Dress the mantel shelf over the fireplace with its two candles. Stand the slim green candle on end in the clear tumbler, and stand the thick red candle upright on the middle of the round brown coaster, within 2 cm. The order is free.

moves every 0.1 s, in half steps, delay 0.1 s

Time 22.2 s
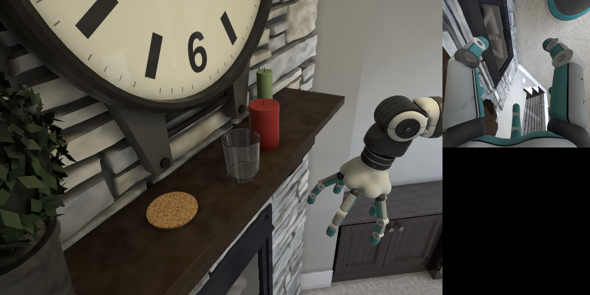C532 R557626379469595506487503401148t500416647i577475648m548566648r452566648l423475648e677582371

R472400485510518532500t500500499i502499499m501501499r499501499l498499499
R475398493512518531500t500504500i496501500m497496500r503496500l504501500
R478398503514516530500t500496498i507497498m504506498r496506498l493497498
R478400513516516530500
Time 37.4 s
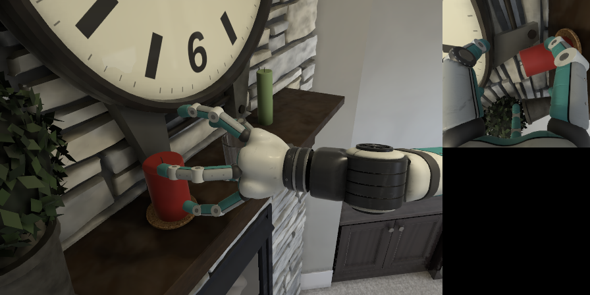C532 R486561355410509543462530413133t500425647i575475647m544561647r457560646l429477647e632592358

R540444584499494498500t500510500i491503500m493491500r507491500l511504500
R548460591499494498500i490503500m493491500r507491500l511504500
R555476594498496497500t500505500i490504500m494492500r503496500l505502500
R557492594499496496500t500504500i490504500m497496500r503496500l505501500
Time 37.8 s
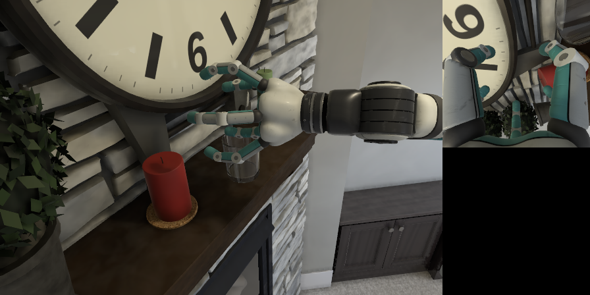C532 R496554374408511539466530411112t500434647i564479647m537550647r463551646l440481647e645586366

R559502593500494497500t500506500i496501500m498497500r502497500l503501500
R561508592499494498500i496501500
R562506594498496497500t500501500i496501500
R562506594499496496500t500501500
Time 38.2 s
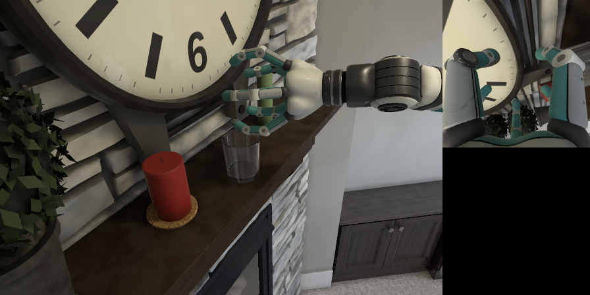C532 R509556394407513535470530409106t500438647i558481647m536549647r465549646l442481647e661582371

R561504592499496496500i496501500m497496500r503496500l505502500
R559502590498496497500t500507500i491503499m493490499r507490499l511504499
R555502588498496497500t500501500i500500499m499500500r500500501l501500500
R553504585500496497500i502499500m502503500r498503500l496499500
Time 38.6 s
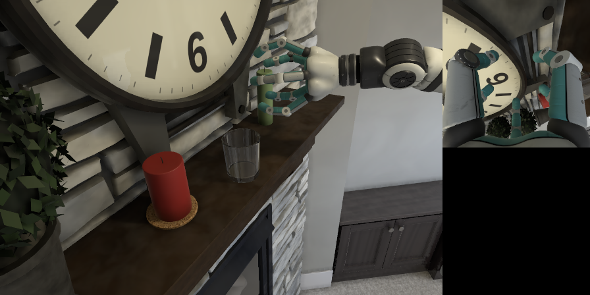C532 R521557413406515531474530408096t500442647i554483646m532544646r468544647l448483646e672582371

R548510581500496497500
R547518580499496496500r498503500
R548524581498496497500i501500500l499499500
R548528581499496498500
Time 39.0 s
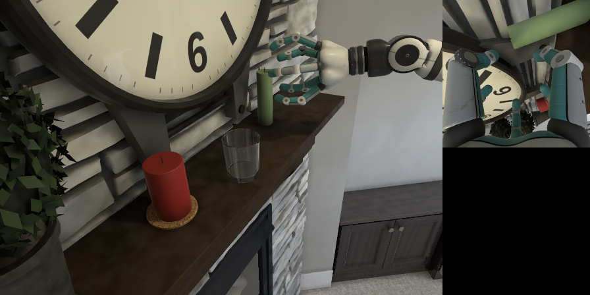C532 R531561430405517528478530407103t500440647i557481647m535548647r465548647l443482646e677582369

R543526570
R533516553502498499500
R519506530
hold
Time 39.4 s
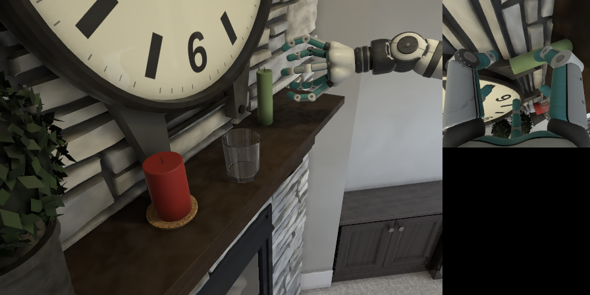C532 R537564439405517527479531407104t500440647i557481647m535548647r465549647l443481646e677582367

R501500502499500498500
hold
hold
hold
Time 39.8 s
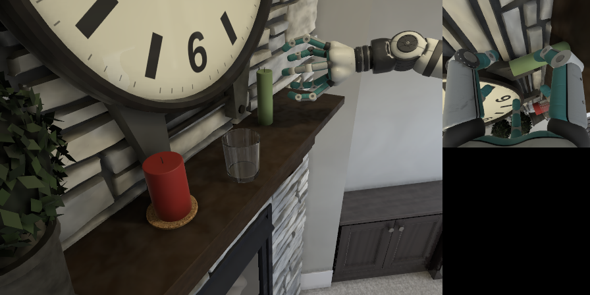C532 R537564439405518527479530407104t500440647i557481647m535548647r465549647l443481646e677582368

hold
R499500498
hold
hold
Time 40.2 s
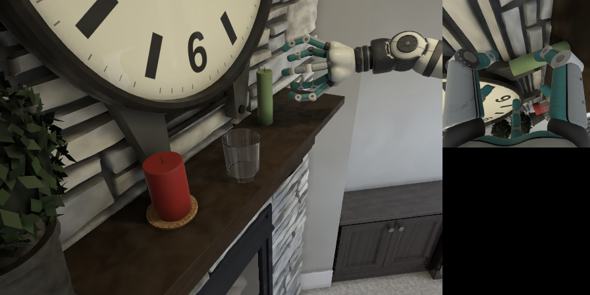C532 R537564439405518527479530407104t500440647i557481647m535548647r465549647l443481646e677582368

hold
R480504500500508500500
R456508500501516502500
R437510505501518502500
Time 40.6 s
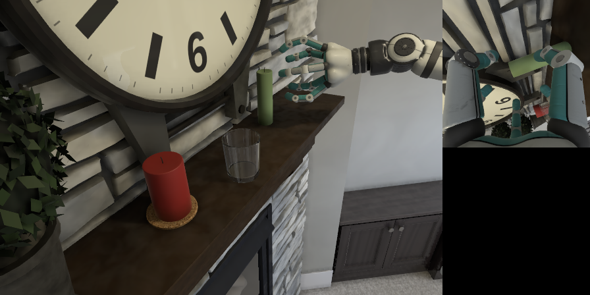C532 R533565439407517532474531408104t500440647i557481647m535548647r465549647l443481646e675582369

R436508516500516500500
R447508518498510501500
R463506517
R485502510
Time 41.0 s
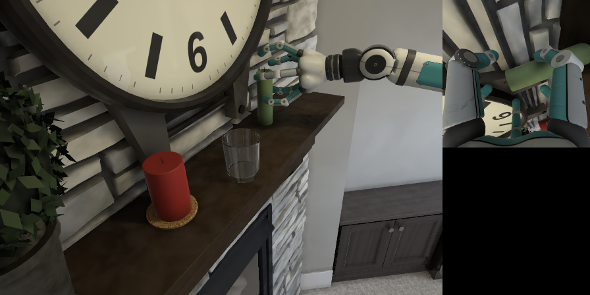C532 R520567443410517539467530411104t500440647i557481647m535548647r465549647l443481646e666582374

hold
hold
Rt500502500i498500500m499498500r501499500l502501500
Rt500505500i495502500m497496500r503496500l505502500
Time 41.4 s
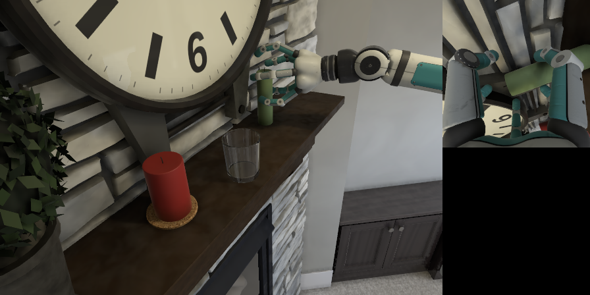C532 R520567443410517539467530411103t500440647i557481647m535548647r465549647l444481646e665582375

Rt500509500i492503500m495493500r505493500l508503500
R501498502t500511500i490503500m494491500r506491500l510503500
Rt500511500i489503500m493490500r507491500l511504500
Rt500511500i489504500m493490500r507490500l511504500
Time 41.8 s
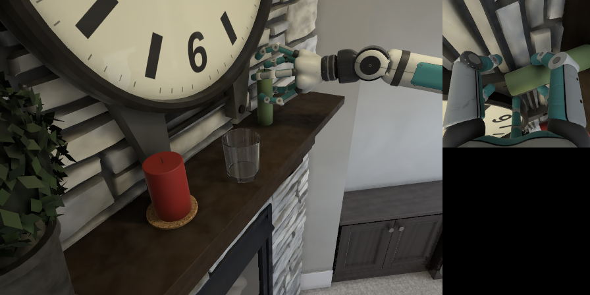C532 R520567443410517539467530411082t500452647i547484647m529539647r471540647l453485647e665582375

Rt500511500i488504500m493490500r507490500l511504500
Rt500511500i501500500m501500500r507490500l511504500
Rt500511500r507490500l511503500
Rt500511500r507490500l511503500
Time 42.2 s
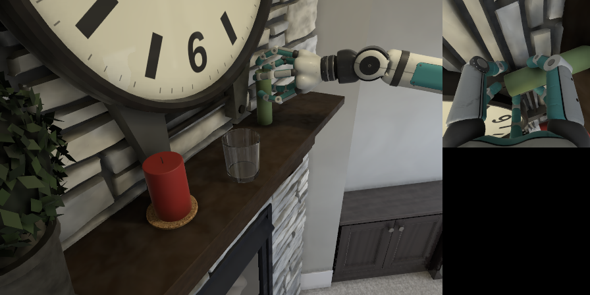C532 R520567443410517539467530411061t500465647i545484647m526537647r479529647l466489647e665582375

Rt500511500r507490499l512503500
Rt500511500r507490500l512504500
Rt500502499i495503499m496495499r503496498l503501498
Rt500508495i485506496m490486496r508489493l509503494
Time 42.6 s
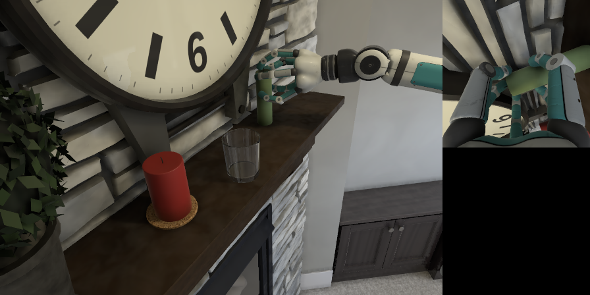C532 R520567443410517539467530411051t500473648i545485647m527537647r484522648l477492647e665582375

Rt500514491i476508493m484478492r513482487l516505489
Rt500517490i476509492m487479491r514481486l517506489
Ri482510493m492482493l514505492
Rt500516492i487512495m496483494r512481488l512504493
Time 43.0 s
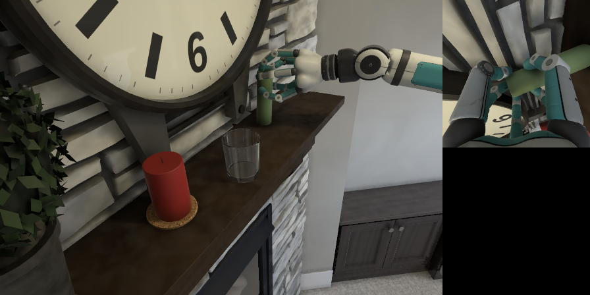C532 R520567443410517539467530411043t500474645i536483645m518533645r486521645l481494643e665582375

Ri488513495m497482494r511480488l511503494
Ri488514495
hold
R500498500i489515495m498481494r510479488l511503495
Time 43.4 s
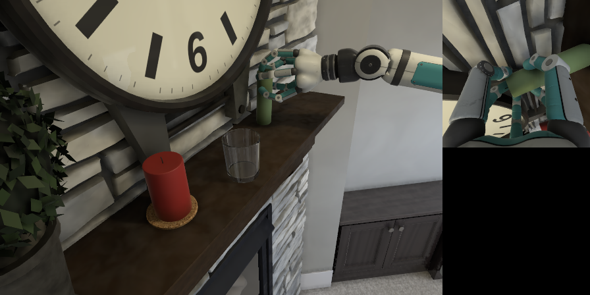C532 R520567443410517539467530411043t500474645i536483645m518533645r486521645l481494643e665582375

R502482499
R504466492i489516495r509478488
R510464480501498502500
R516472464500496500500i488517494m499480493r508478487l510502495
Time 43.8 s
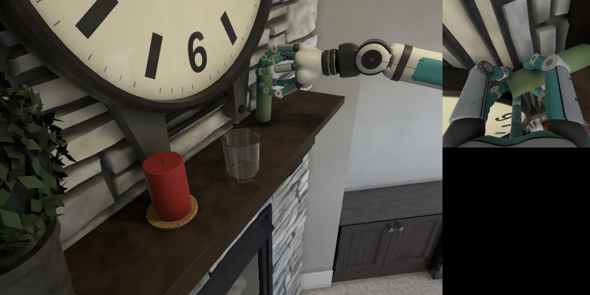C532 R521562440409517538468530410044t500474645i536484645m519533645r486521645l482494643e665582375

R515474442500492500500
R510470424498490501500
R500462417497488500500t499515493i489518494m500479494r507477488l509503496
R490454417499486498500
